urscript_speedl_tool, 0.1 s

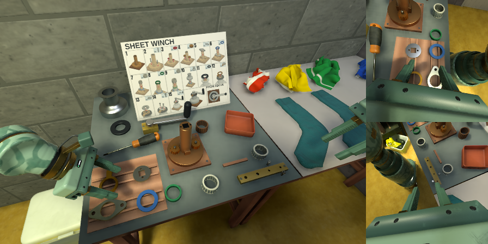R 367 341 251, -58 81 -5, -7 1 100, 41. L -181 432 205, 59 80 8, 14 0 -99, 62. Base. Head 6 46. Camera 1296, 0 72 70, 100 0 0

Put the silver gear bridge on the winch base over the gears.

speedl(in_tool([0.000, 0.000, 0.000, 0.00, 0.00, 0.00]), a=5) # right
rq_move(160) # right
speedl(in_tool([-0.121, 0.114, -0.056, -0.13, 0.02, 0.13]), a=5) # left
rq_move(111) # left
set_base([0.000, 0.000, 0.00])
set_head([0.00, 0.00])
